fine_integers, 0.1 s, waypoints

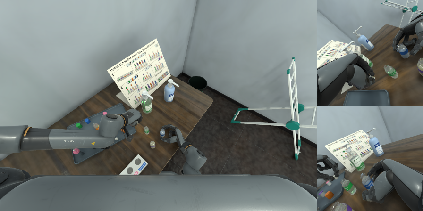R 376 -29 38, 24 88 -40, 97 -26 0, 46, tips 17 16 123, 26 78 124, 6 78 125, -13 40 67. L 419 122 94, 10 2 -100, -83 55 -7, 2, tips 17 -39 123, 24 -57 124, 6 -57 125, -14 -43 56. Base. Head 0 57. Camera 120 0 728, 55 0 -84, 0 -100 0
37650,-2864,3835,-17338,-13364,-11360,4610,1696,1558,12312,2639,7801,12439,560,7835,12464,-1310,4020,6659,41884,12217,9444,-14465,26823,-428,189,1684,-3873,12349,2441,-5706,12419,560,-5717,12494,-1354,-4261,5638,0,0,0,-16,9941

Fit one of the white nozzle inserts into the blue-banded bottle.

37674,-2906,3882,-17339,-13356,-11360,4544,1705,1533,12313,2633,7845,12448,560,7795,12444,-1310,4017,6597,43780,18003,7907,-16761,25391,-238,0,1809,-5275,11850,2385,-5086,12182,560,-4618,11896,-1346,-4266,5676,0,0,-1,-141,9824
